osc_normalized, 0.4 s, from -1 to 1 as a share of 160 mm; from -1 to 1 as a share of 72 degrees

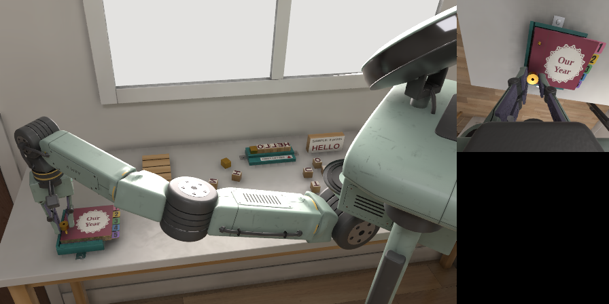R 806 313 78, 0 0 -100, -58 -81 0, 19. Base. Camera 81 703 815, 44 -68 -58, -83 -56 2

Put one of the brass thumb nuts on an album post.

[-0.006, 0.007, -0.060, 0.000, 0.000, 0.000, 1.00, 0.000, 0.000, 0.000]
